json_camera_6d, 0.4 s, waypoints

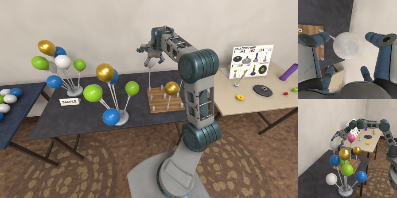R 17 -294 836, -14 4 99, 51 -86 10, 121, tips 0 -70 158, 70 0 158, 0 70 158, -69 0 158. Base. Camera 1564, 0 -66 -75
{"arm": {"position": [0.017, -0.294, 0.836], "rotation": [-0.851, -0.516, -0.097, 0.507, -0.856, 0.101], "gripper": 0.121, "thumb": [0.000, -0.070, 0.158], "index": [0.070, 0.000, 0.158], "middle": [0.000, 0.070, 0.158], "ring": [-0.069, 0.000, 0.158]}, "base": [0.000, 0.000, 0.000]}

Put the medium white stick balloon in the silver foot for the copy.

{"arm": {"position": [0.013, -0.290, 0.874], "rotation": [-0.851, -0.516, -0.098, 0.509, -0.856, 0.093], "gripper": 0.121, "thumb": [0.000, -0.070, 0.158], "index": [0.070, 0.000, 0.157], "middle": [0.000, 0.070, 0.158], "ring": [-0.070, 0.000, 0.158]}, "base": [0.000, 0.000, 0.000]}
